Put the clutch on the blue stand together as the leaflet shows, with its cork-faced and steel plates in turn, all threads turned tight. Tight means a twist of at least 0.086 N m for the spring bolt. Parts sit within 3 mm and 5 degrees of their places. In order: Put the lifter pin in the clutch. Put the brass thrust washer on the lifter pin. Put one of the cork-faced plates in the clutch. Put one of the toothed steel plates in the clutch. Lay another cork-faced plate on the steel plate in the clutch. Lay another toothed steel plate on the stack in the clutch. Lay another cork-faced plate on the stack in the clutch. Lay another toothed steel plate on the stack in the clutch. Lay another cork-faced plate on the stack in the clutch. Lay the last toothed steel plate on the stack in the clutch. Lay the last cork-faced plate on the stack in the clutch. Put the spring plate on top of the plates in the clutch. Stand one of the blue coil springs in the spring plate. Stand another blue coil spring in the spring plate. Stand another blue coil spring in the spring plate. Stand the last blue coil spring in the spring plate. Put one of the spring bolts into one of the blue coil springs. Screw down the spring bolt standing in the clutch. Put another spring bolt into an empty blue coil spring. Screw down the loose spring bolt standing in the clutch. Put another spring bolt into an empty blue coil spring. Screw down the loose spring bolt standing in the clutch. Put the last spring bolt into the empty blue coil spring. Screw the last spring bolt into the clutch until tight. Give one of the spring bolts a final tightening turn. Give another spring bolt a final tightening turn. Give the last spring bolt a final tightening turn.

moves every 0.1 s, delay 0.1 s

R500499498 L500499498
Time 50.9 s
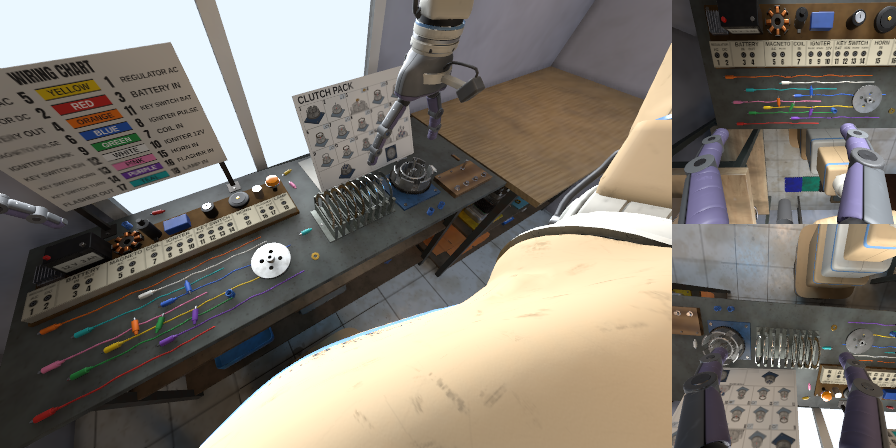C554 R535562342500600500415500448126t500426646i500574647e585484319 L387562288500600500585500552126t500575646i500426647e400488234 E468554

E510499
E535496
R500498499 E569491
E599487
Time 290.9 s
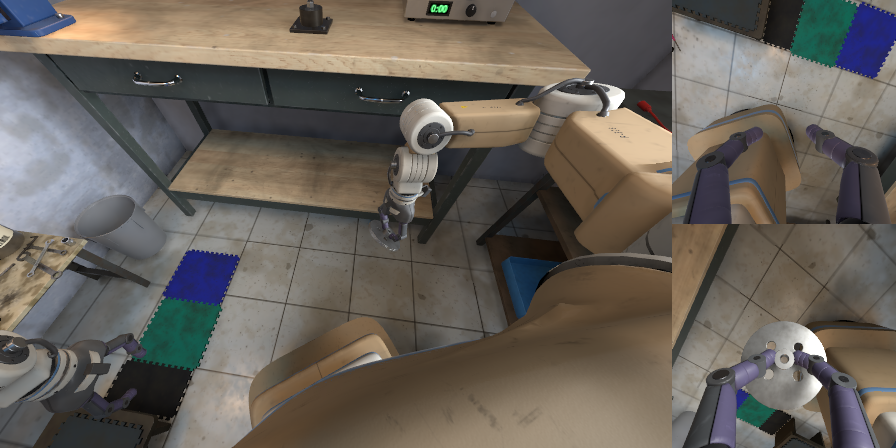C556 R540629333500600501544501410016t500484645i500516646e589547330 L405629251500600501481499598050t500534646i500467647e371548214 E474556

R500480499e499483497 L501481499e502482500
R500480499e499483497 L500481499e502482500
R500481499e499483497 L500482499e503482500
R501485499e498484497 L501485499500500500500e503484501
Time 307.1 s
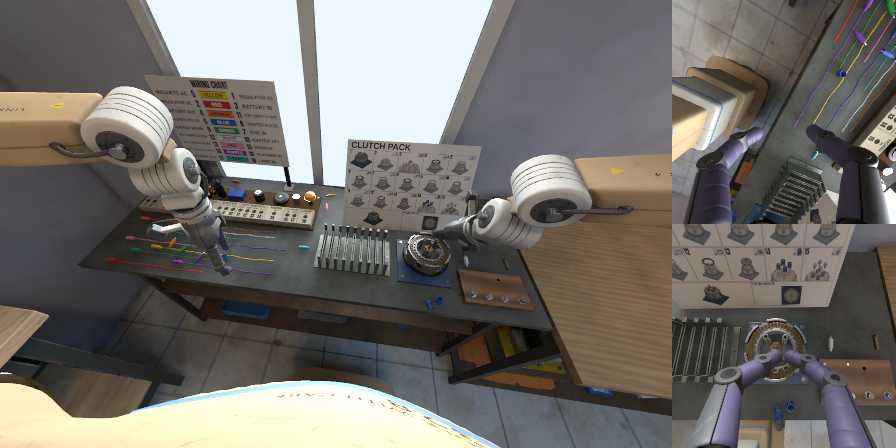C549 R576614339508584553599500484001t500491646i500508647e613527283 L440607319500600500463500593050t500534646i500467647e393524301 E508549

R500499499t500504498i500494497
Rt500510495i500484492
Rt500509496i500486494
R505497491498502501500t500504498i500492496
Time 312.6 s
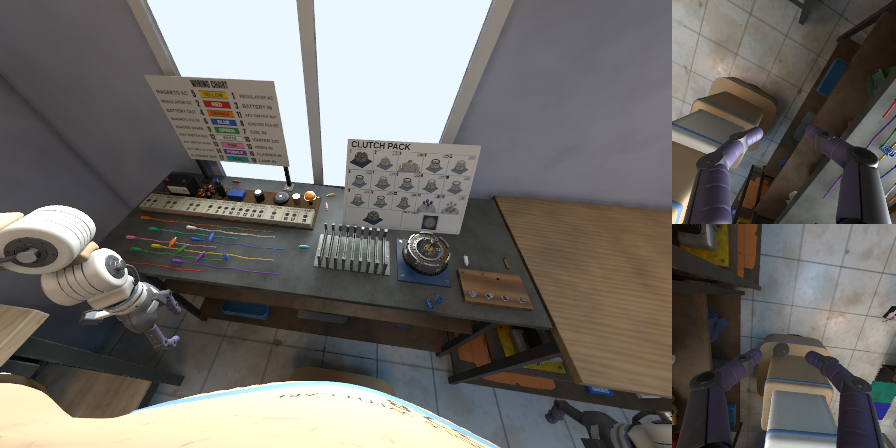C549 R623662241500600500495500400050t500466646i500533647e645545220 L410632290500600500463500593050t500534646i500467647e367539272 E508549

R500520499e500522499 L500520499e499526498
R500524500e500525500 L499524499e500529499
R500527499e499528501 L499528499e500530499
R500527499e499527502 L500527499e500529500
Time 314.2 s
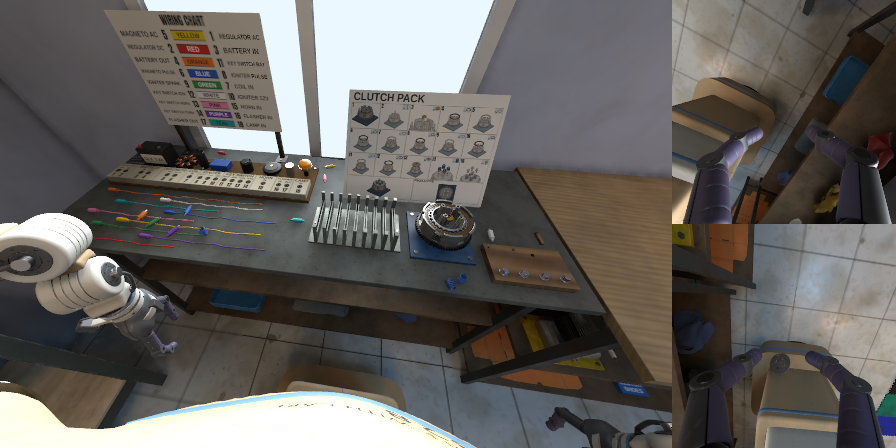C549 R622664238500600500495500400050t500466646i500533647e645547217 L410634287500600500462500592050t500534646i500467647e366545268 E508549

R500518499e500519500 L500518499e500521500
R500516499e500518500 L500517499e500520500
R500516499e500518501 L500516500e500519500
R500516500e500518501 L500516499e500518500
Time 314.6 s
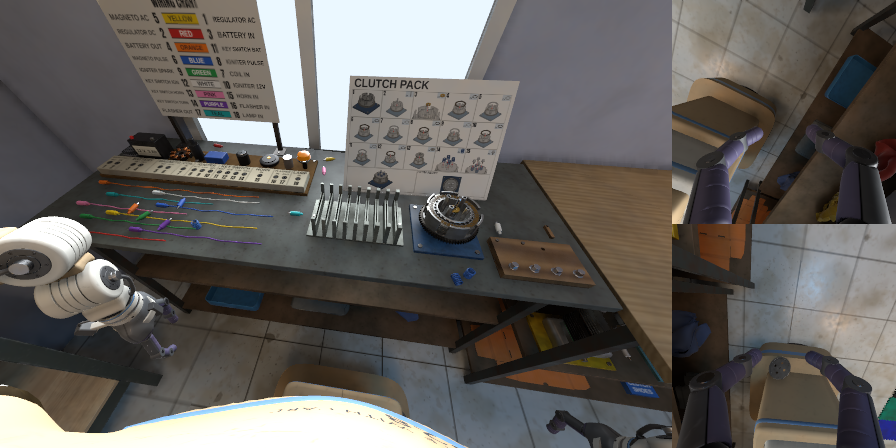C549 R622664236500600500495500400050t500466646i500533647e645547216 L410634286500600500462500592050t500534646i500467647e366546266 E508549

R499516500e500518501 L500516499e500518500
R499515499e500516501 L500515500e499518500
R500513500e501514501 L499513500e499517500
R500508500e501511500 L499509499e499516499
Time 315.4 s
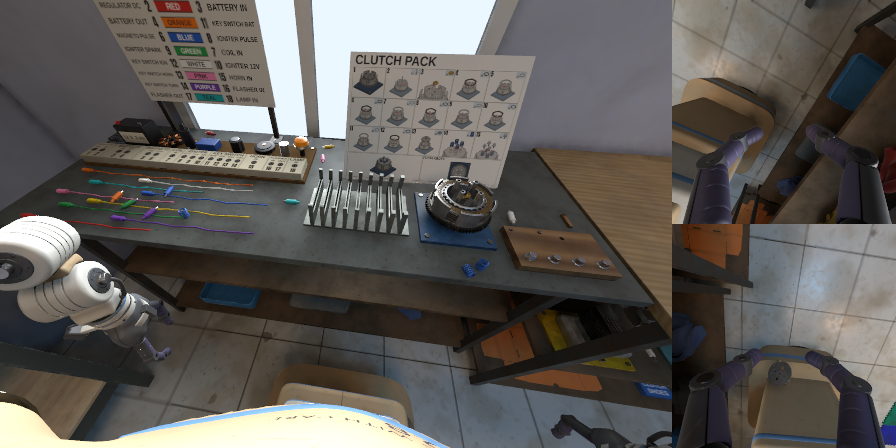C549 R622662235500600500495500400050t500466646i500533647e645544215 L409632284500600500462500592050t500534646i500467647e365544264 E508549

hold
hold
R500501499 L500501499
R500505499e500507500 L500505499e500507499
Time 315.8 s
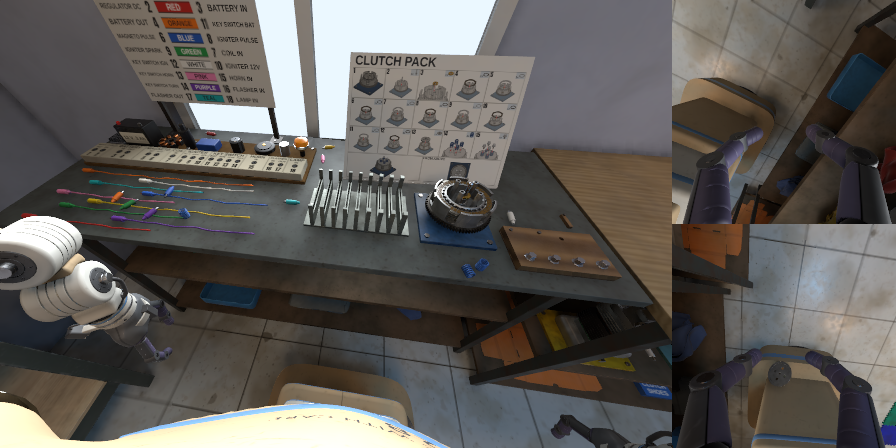C549 R622662235500600500495500400050t500466646i500533647e645544215 L410632284500600500462500592050t500534646i500467647e365545264 E508549

R499510499e500512501 L499510499e500514499
R499515499e500516501 L499515499e499518500
R500518500e501519502 L500519499e500521500
R500523498e500523502 L500523499e500523501
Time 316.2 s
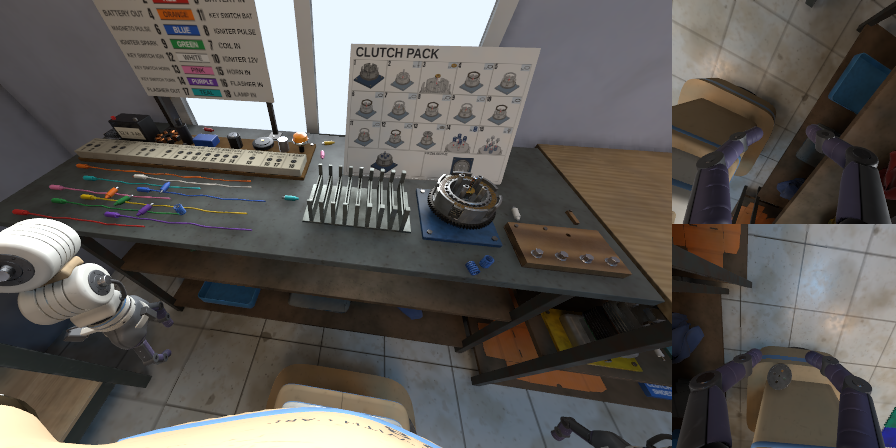C549 R622662233500600500495500400050t500466646i500533647e645544214 L409632283500600500462500592050t500534646i500467647e365545263 E508549

R500525499e500525503 L500526499e500524501
R499524499e500524503 L500524500e500523501
R500519500e500520502 L499519499e500520501
R500519499e500520502 L499519499e500520501
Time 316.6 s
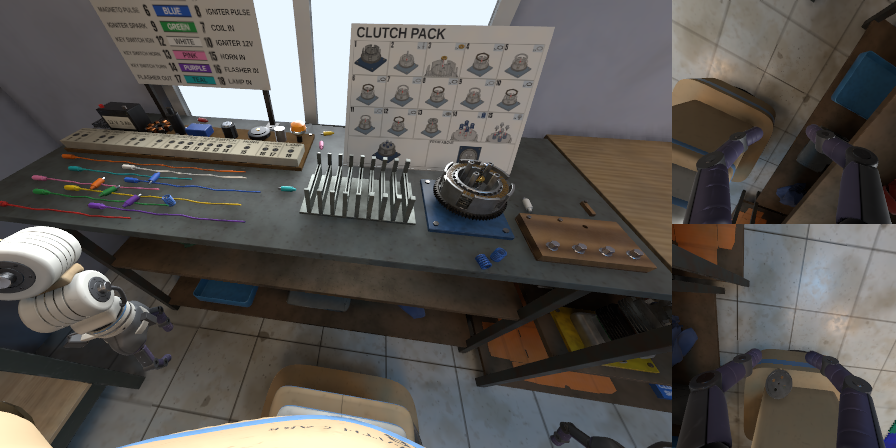C549 R621664232500600500495500400050t500466646i500533647e645545213 L409634281500600500462500592050t500534646i500467647e365546261 E508549

R500519499e501521503 L500520499e500521501
R500519500e501521503 L500520499e500521502
R500521499e501522503 L500521499e500522502
R500522499499500500500e501523503 L500522499499500500500e500523502
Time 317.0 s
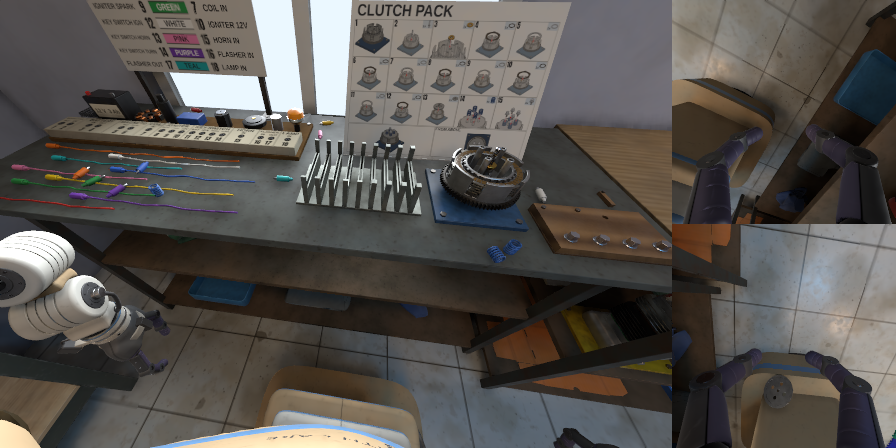C549 R621663229500600500495500400050t500466646i500533647e645544212 L409634278500600500462500592050t500534646i500467647e364545259 E508549

R500519499e500520503 L500520499e499521502
R499518499e501518503 L500518499e499518502
R499518499e501518503 L499518499e499519501
R500518500e501519503 L499520499e500520501
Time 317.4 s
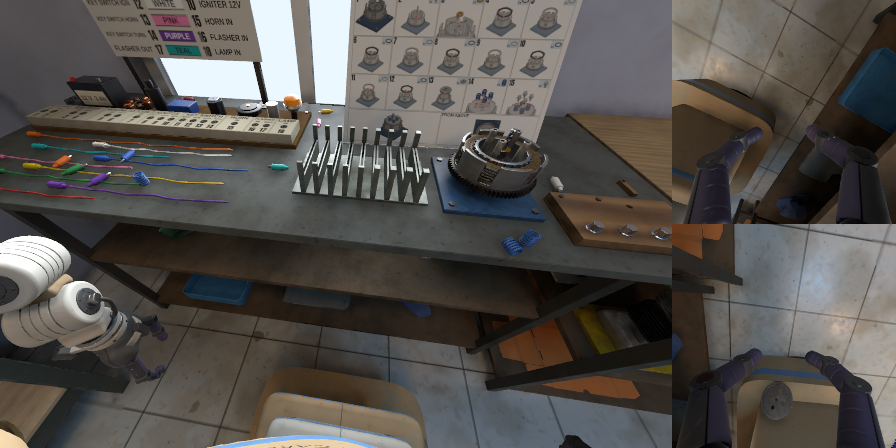C549 R621663226500600499495499400050t500466646i500533647e644544211 L408633276500600499462501592050t500534646i500467647e364545258 E508549

R500519499e501519503 L499521497499500500500e500521503
R500521500e501521504 L499524496498500500500e501523504
R500521500e501521504 L499525495497500500500e501525504
R500521500e501521504 L500525495497500500500e501525505
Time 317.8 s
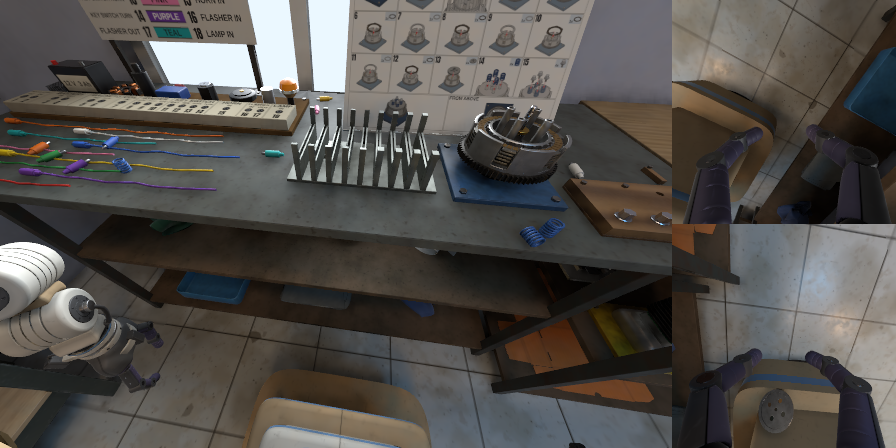C549 R620663224500600499495499400050t500466646i500533647e644543209 L408634271499600496462503592050t500534646i500467647e363545256 E508549

R500520500e501520504 L500524495497500500500e501524505
R500520500e501520504 L499523495497500500500e501523504
R500520500501500500500e501520504 L499523495498500501500e501523504
R500519500e501519504 L499522495498500501500e501522504
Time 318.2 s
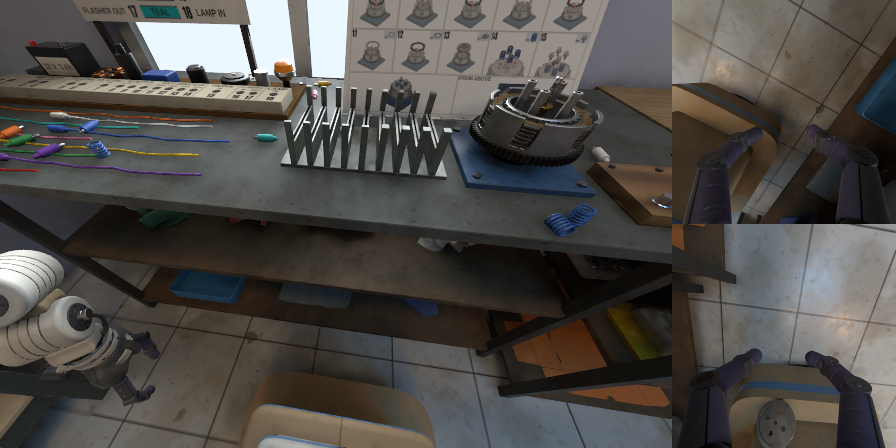C549 R620663221500600499495499400050t500466646i500533647e644542208 L407635266499600492462507592050t500534646i500467647e363546255 E508549

R500515500e501516505 L499518496498500500500e500520504
R500510501e501511506 L499513497498500500500e500516503
R500506501e501507504 L500508497e500511503
hold
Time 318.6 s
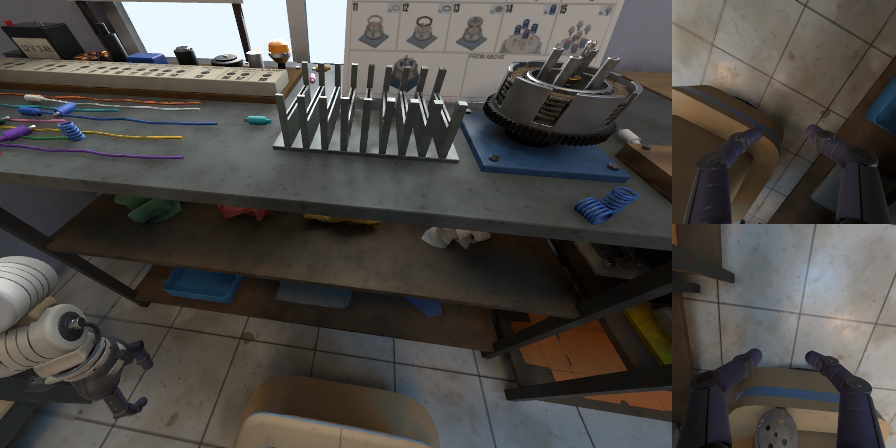C549 R620660218500600499495499400050t500466646i500533647e644539207 L407634262499599489462509592050t500534646i500467647e363544253 E508549

R500500500501500500500
hold
hold
hold
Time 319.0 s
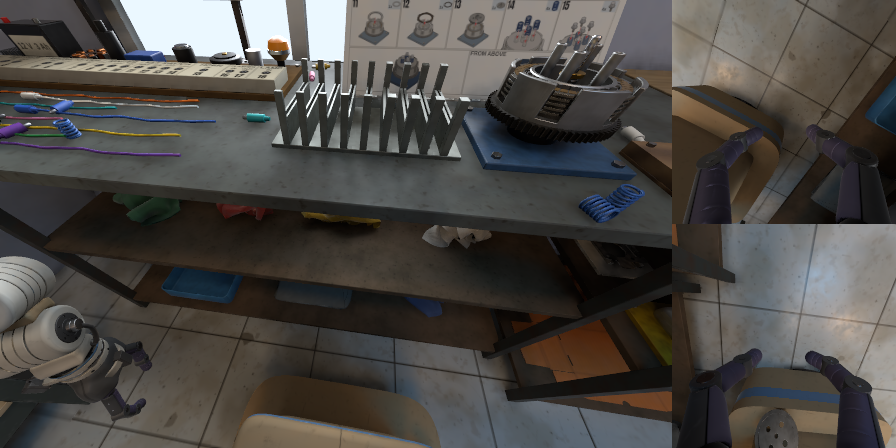C549 R620660219500600500495500400050t500466646i500533647e644539207 L407634262498599489462509592050t500534646i500467647e363544253 E508549

R493501495504503504500t500505500i500495500
R487504492508505508500
R484505490511506510500t500505500i500495500
R484505490512506511500t500505500i500495500
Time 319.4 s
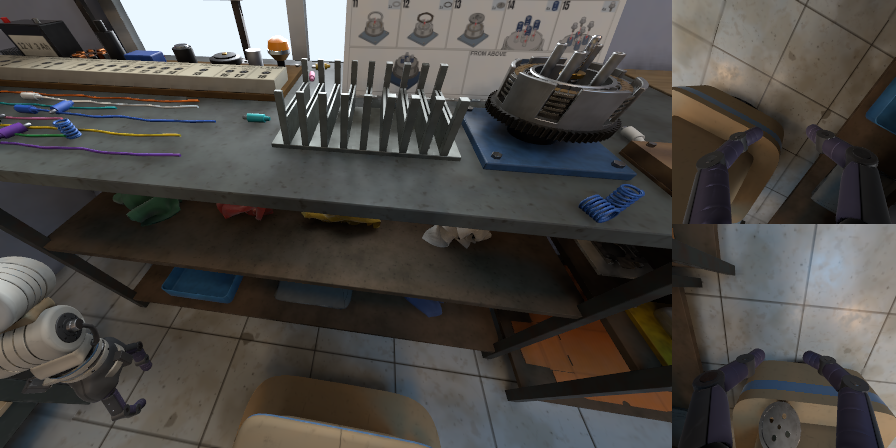C549 R615662216491599509489508401041t500471646i500529647e644540206 L407634262498599489462509592050t500534646i500467647e363544253 E508549

R483505489513506511500t500508498i500488497
R483505489513506511500t500502500i500498500
R482506488513507511500t500509497i500486496
R482506488513507511500t500498501i500504501
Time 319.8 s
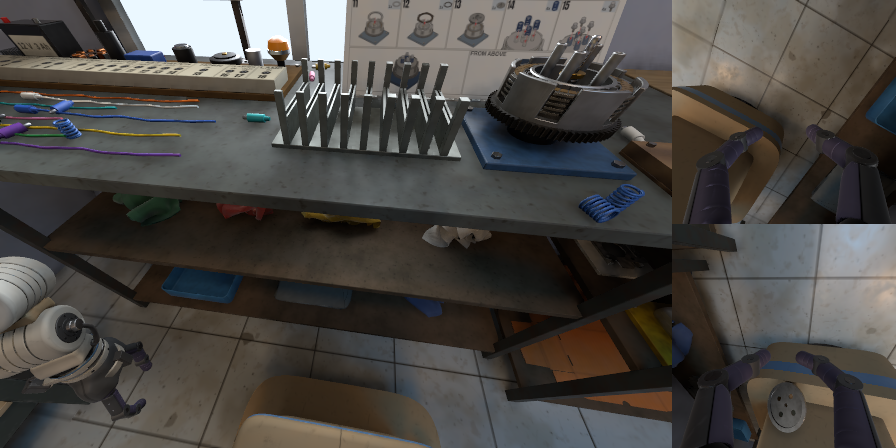C549 R607664212476593529477523405028t500477645i500521645e642547201 L407634262498599489462509592050t500534646i500467647e363544253 E508549

R481506489513506512500i500504501
R482506490513506511500
R481507488513507511500
R482506489513507511500
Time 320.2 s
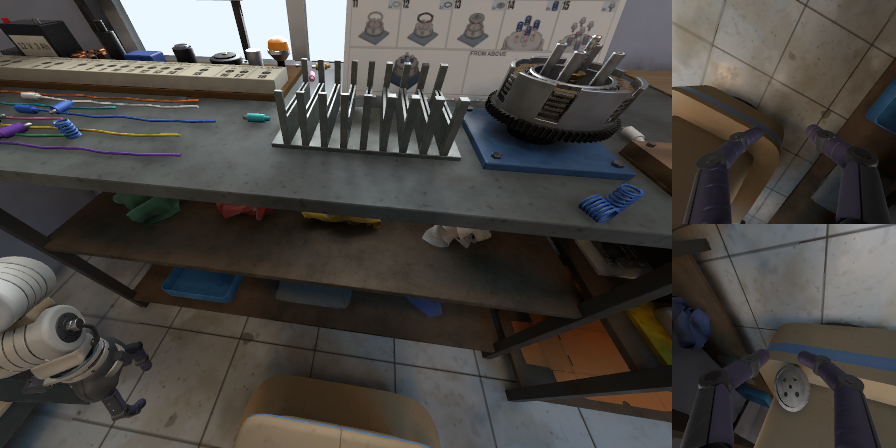C549 R599667208465581548463535414033t500475646i500524646e636560192 L407634262498599489462509592050t500534646i500467647e363544253 E508549

R482506489512506511500
R481507489512506511500
R481507490513507512500
R481507491513507512500
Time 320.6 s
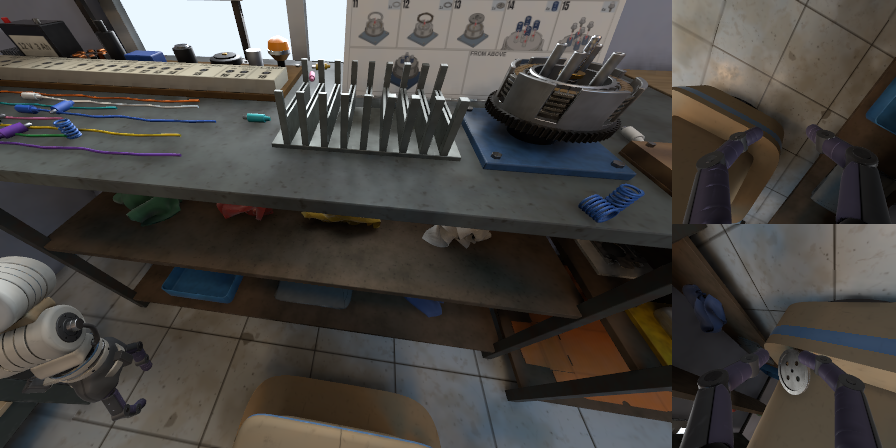C549 R591670205458563565449542425033t500475646i500525646e622574180 L407634262498599489462509592050t500534646i500467647e363544253 E508549

R483507492512506510500
R485507493511505508500
R483507489508505507500
R482507489505504507500
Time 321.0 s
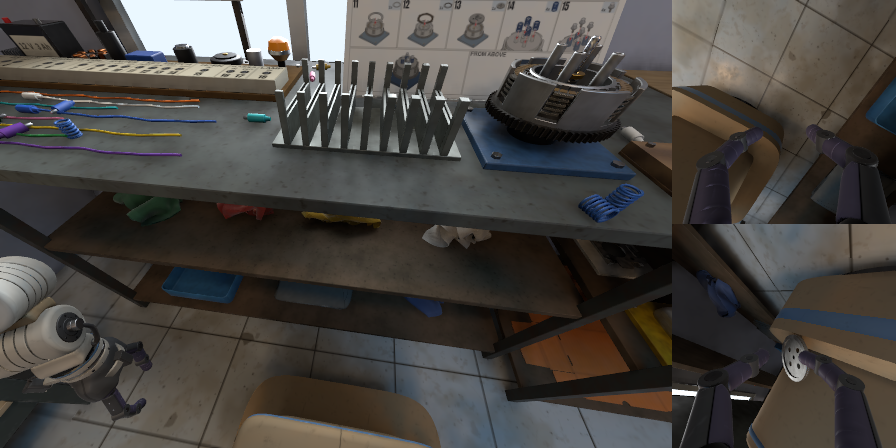C549 R584672201456546577437545437034t500475646i500525646e594589171 L407634263498599489462509592050t500534646i500467647e363544254 E508549

R482506497504503505500
R481506502
R480507503501500500500
R480507503
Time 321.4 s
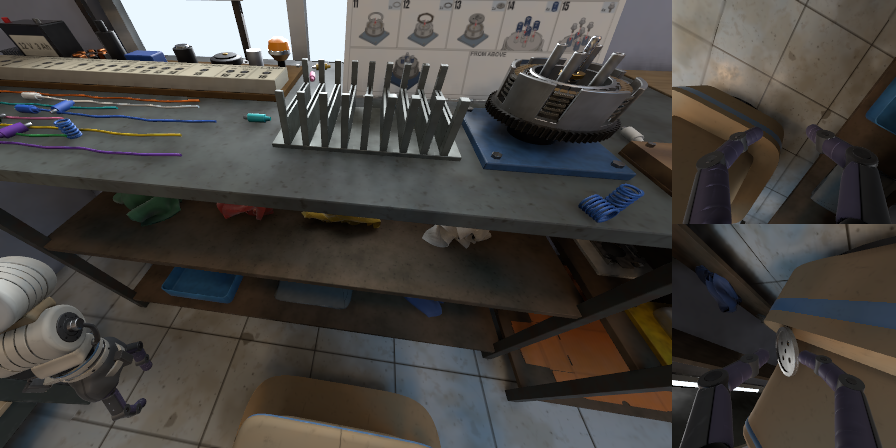C549 R575675201456541580433545440034t500475646i500525646e586593173 L407634263499599489462509592050t500534646i500467647e363544254 E508549

R481507503
R482506502
R487504502
R494502501
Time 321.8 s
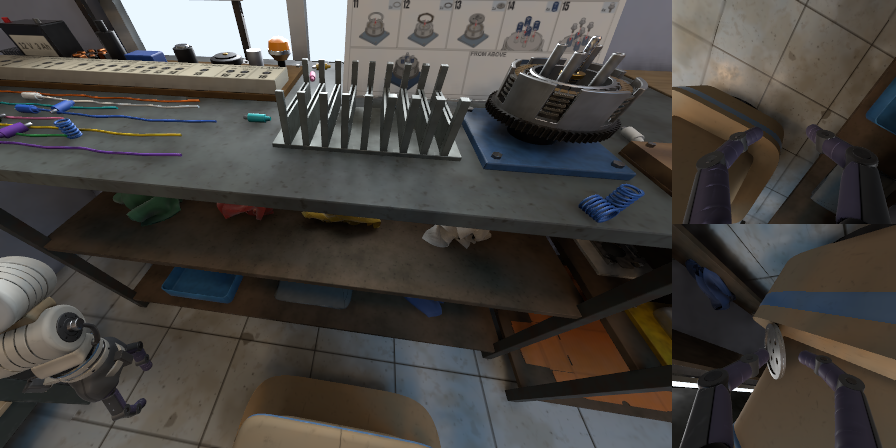C549 R568677202456541580434545440034t500475646i500525646e582595174 L407634263499599489462509592050t500534646i500467647e363544253 E508549

hold
hold
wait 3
R501500500
hold
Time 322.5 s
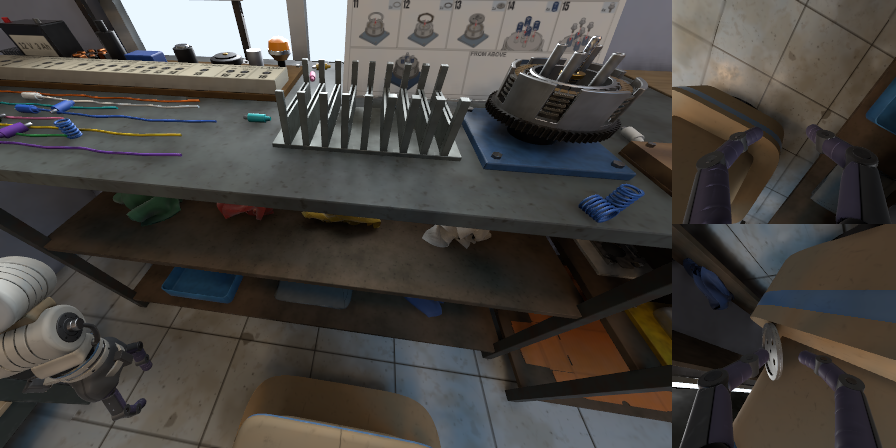C549 R568678202456541580434545440034t500475646i500525646e582595175 L407634263499599489462509592050t500534646i500467647e363544253 E508549

R501500500
hold
hold
R497501504
R494501508
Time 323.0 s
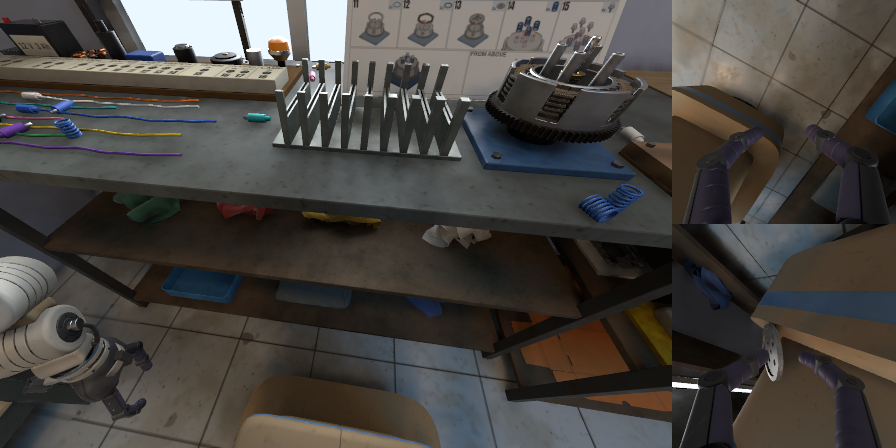C549 R568678202456541580434545440034t500475646i500525646e581595175 L407634263499599489462509592050t500534646i500467647e363544253 E508549

R493501509
R493501509
R493501510500500501500
R494500509
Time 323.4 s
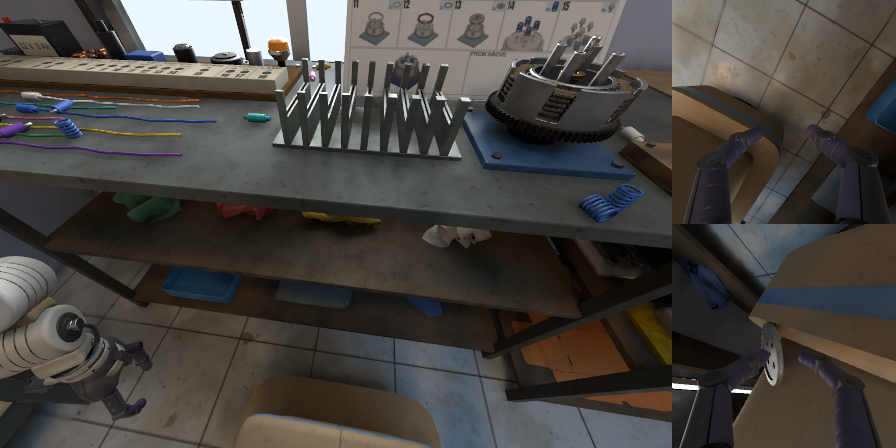C549 R565679207456541580434545440034t500475646i500525646e581596176 L407634263499599489462509592050t500534646i500467647e363544253 E508549

R496499508
R497499508e498502503
R497498508
R496498507
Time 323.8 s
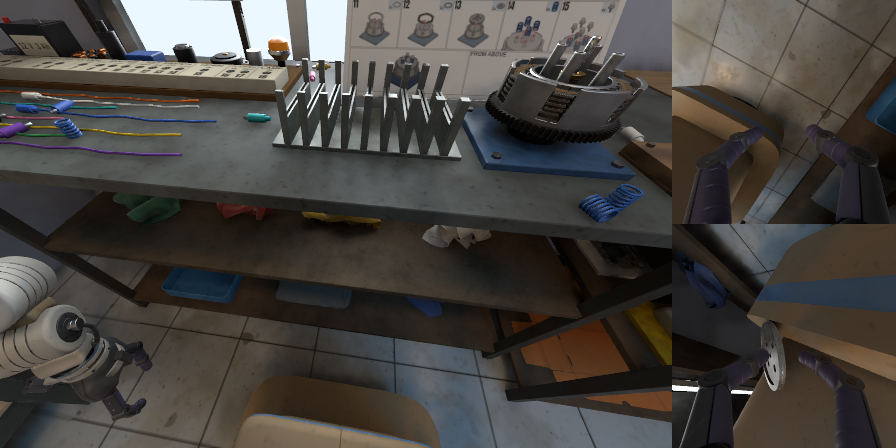C549 R563679210455541580433544440034t500475646i500525646e581597177 L407634263499599489462509592050t500534646i500467647e363544253 E508549

R497498507
R497498507
R499498505
hold
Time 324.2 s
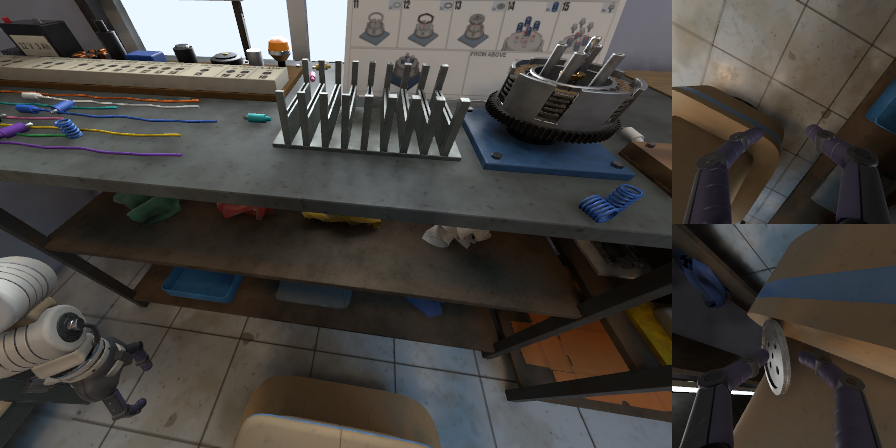C549 R561678213455541580433544440034t500475646i500525646e581597178 L407634263499599489462509592050t500534646i500467647e363545253 E508549

R500499499
Rt500505500i500496500
hold
Rt500505500i500496500
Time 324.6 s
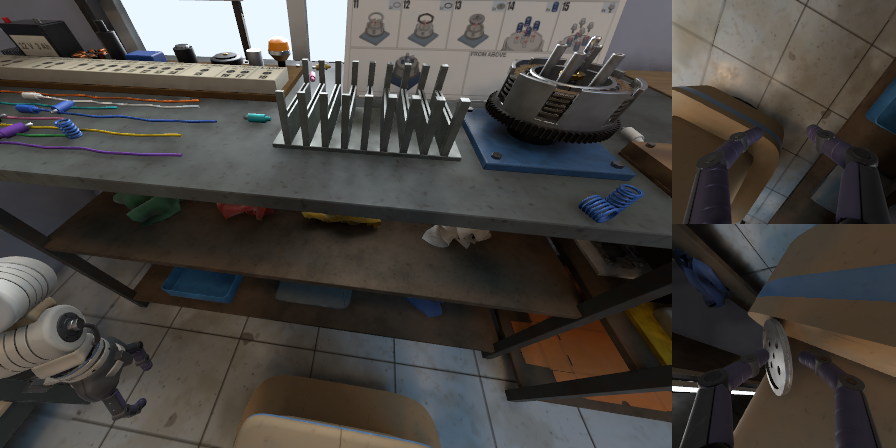C549 R562678214455541580433544440030t500477646i500523646e581597178 L407634263499599489462509592050t500534646i500467647e363545253 E508549

Rt500505500i500496500
Rt500505500i500496500
Rt500505500i500496500
Rt500505500i500496500
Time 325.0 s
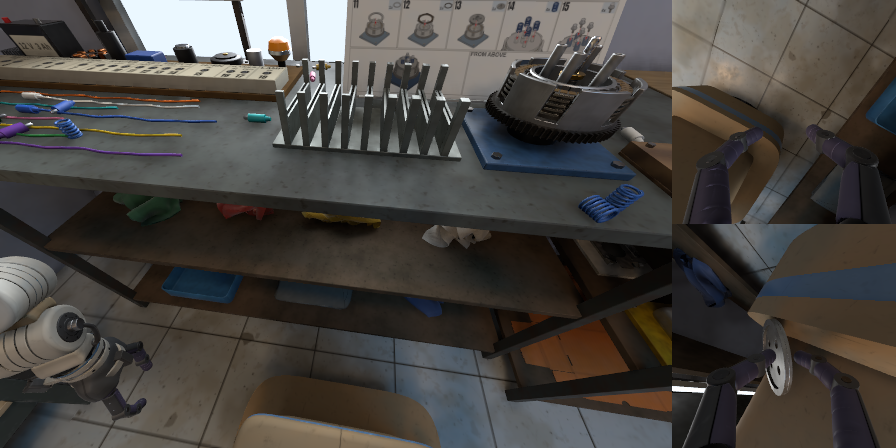C549 R561678213455541580433544440017t500484646i500518646e581597178 L407634263499599489462509592050t500534646i500467647e363545253 E508549

Rt500505500i500496500
Rt500505500i500496500
Rt500505500i500496500
Rt500505500i500496500
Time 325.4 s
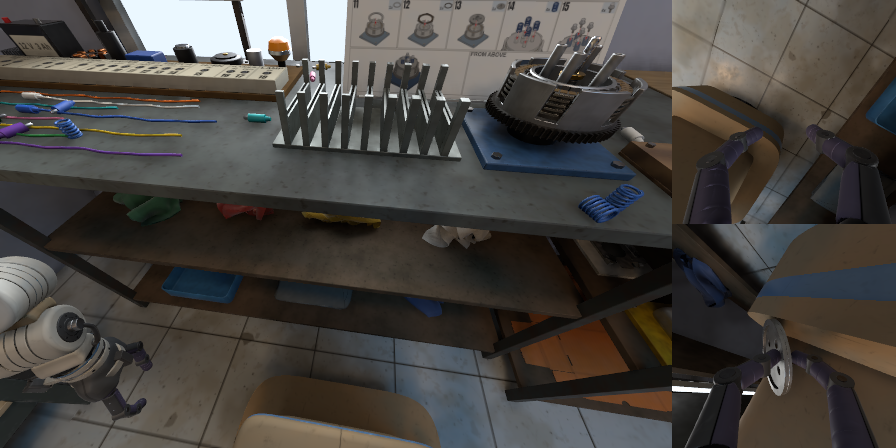C549 R561678213455541580433544440007t500490646i500514646e581597178 L407634263499599489462509592050t500534646i500467647e363545253 E508549

Rt500505500i500496500
Rt500502500i500496500
Rt500505498i500492497
Rt500514492i500478489
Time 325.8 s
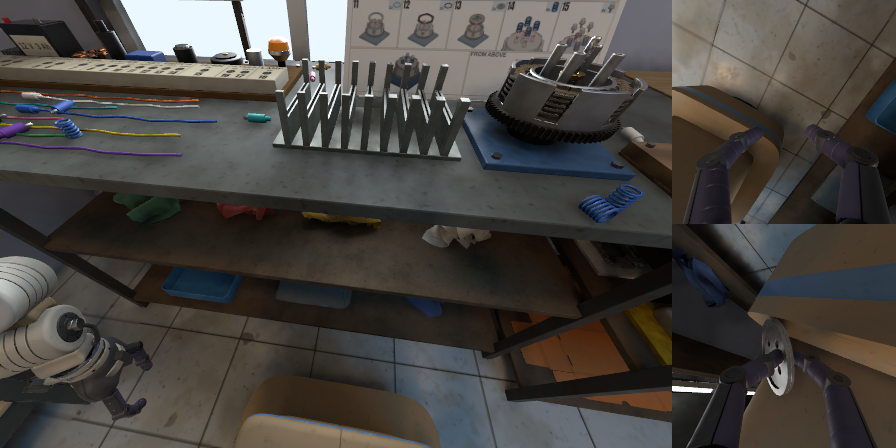C549 R562678213455541580433544440002t500493646i500512647e581597178 L407634263499599489462509592050t500534646i500467647e363545253 E508549

Rt500523486i500467479
Rt500524484i500465477
Rt500524485i500465477
hold
R501498499t500523486
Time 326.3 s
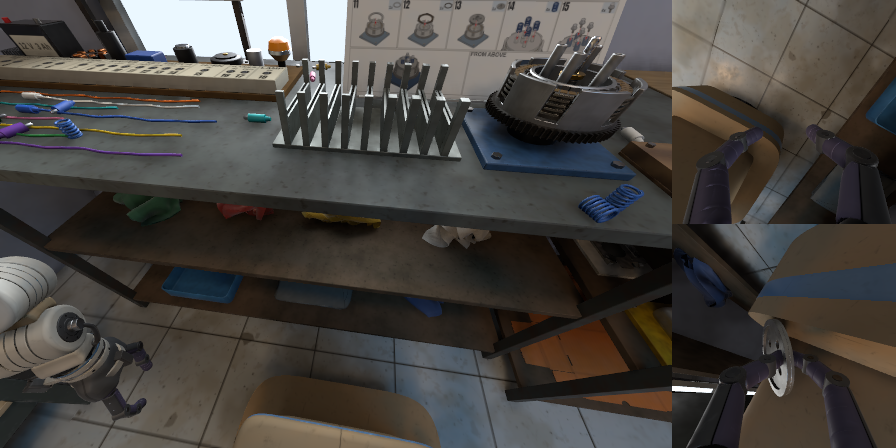C549 R562678214456541580433545440000t500495645i500510646e581597178 L407634263499599489462509592050t500534646i500467647e363545253 E508549

R503496499
R504495499
R504495499e509497497
R504496499e511496497
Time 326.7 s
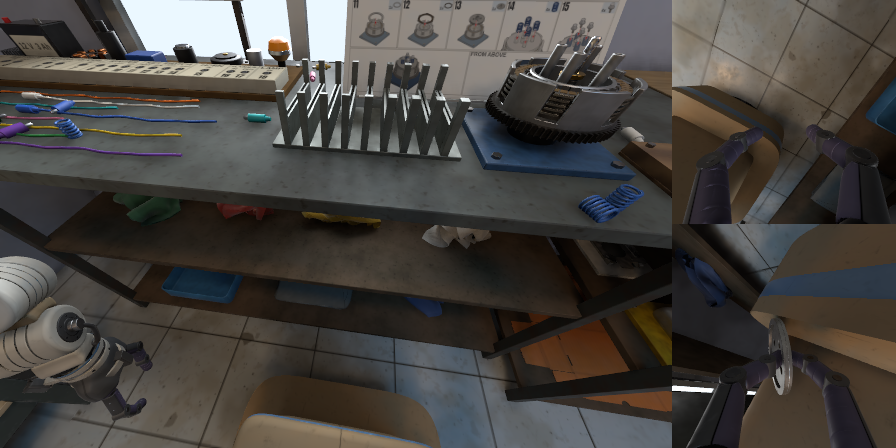C549 R563677213455541580433544440000t500495645i500509645e583596177 L407634263499599489462510592050t500534646i500467647e363544253 E508549

R504496499e511496497
R504495499e510496498
R504495499e511496498
R504495499e511495498
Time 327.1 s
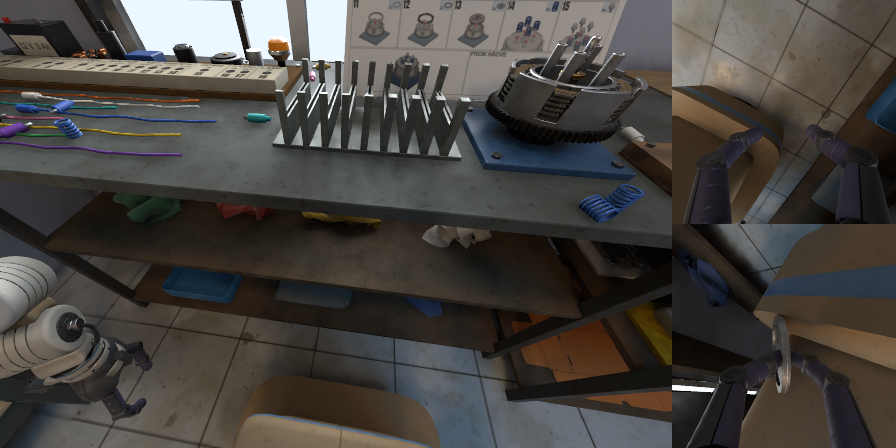C549 R564675213456541580433544440000t500495645i500509645e588594176 L407634263499599489462509592050t500534646i500467647e363544253 E508549

R504495499
hold
hold
hold
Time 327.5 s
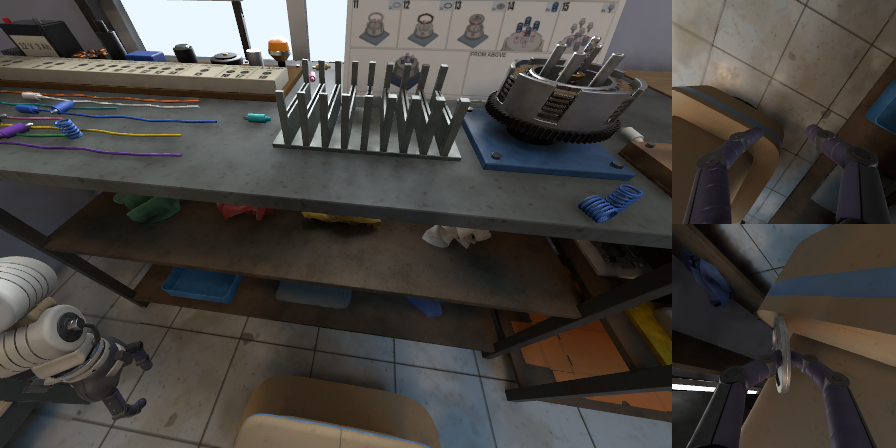C549 R565674213455541580433544440000t500495645i500509645e590594175 L407634263499599489462509592050t500534646i500467647e363545253 E508549

hold
R505495500e511495499
R511492499e520491497
R514491497e521489496
R514491497e518489496
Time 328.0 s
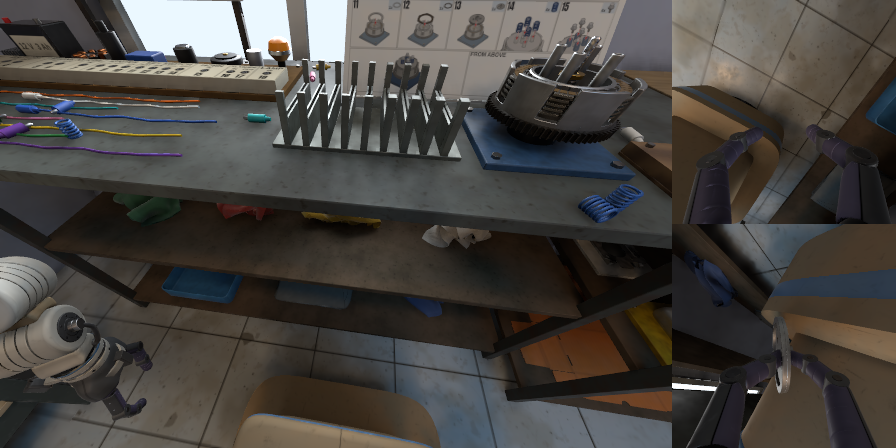C549 R568672213456541580433544440000t500495645i500509645e594592175 L407634262499599489462510592050t500534646i500467647e363544253 E508549

R513490498e516489497
R514491498e515489497
R514491498e512490498
R514490498e510492498
